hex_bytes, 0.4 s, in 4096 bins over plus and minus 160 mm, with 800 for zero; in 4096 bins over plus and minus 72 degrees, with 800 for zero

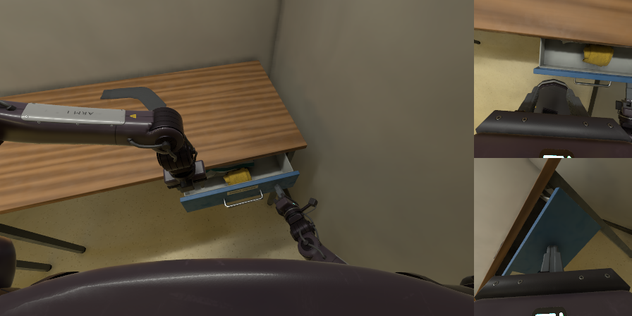R 173 759 356, -25 30 92, 68 73 -6, 0. L -147 580 277, -2 100 9, 97 0 26, 55. Base. Head 0 56. Camera 1476, 0 83 56, 100 0 0

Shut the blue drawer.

889756A9F800800800FFF8017FC80180080080080D800800800800800
